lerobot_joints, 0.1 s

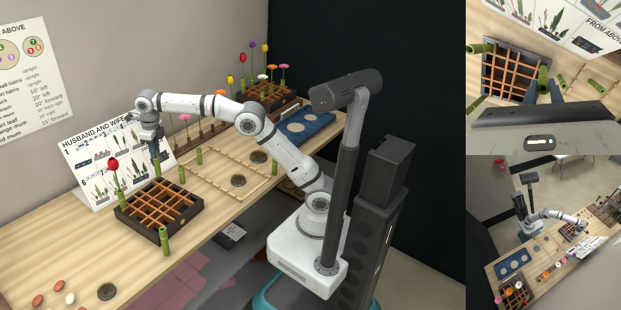R joints -31 37 54 0 89 1, 611 328 196, 0 0 -100, 50 -87 0, 23. Torso joints 296. Base. Camera -425 988 1034, 56 -59 -58, -74 -67 -2
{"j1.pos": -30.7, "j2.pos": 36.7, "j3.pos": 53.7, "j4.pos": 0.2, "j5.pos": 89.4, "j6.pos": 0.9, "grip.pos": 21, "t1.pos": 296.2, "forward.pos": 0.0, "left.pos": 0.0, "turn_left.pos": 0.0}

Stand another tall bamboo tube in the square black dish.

{"j1.pos": -30.9, "j2.pos": 36.7, "j3.pos": 55.6, "j4.pos": 0.0, "j5.pos": 87.5, "j6.pos": 1.0, "grip.pos": 1, "t1.pos": 296.3, "forward.pos": 0.1, "left.pos": 0.0, "turn_left.pos": 0.0}
